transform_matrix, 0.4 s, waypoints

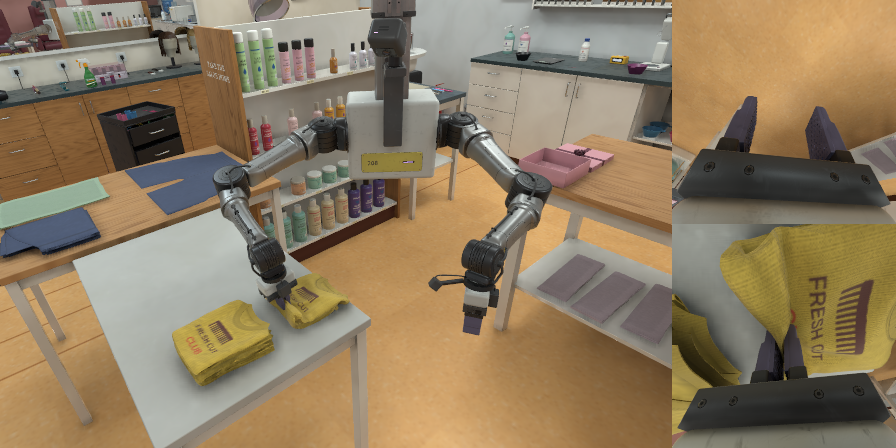R 554 -332 42, -9 11 -99, -64 75 14, 6. L 678 162 84, 13 -5 -99, -94 31 -14, 57. Base. Camera 1465 -99 831, -86 -7 -51, -5 100 -5
right matrix: -0.762 -0.641 -0.091 0.554 -0.647 0.754 0.109 -0.332 -0.002 0.142 -0.990 0.042; gripper: 0.006
left matrix: -0.309 -0.942 0.131 0.678 -0.951 0.306 -0.047 0.162 0.004 -0.139 -0.990 0.084; gripper: 0.057
base: 0.000 0.000 0.000

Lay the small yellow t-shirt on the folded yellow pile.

right matrix: -0.767 -0.635 -0.090 0.523 -0.642 0.759 0.109 -0.379 -0.001 0.142 -0.990 0.041; gripper: 0.002
left matrix: -0.309 -0.942 0.131 0.678 -0.951 0.306 -0.046 0.162 0.003 -0.139 -0.990 0.084
base: 0.000 0.000 0.076
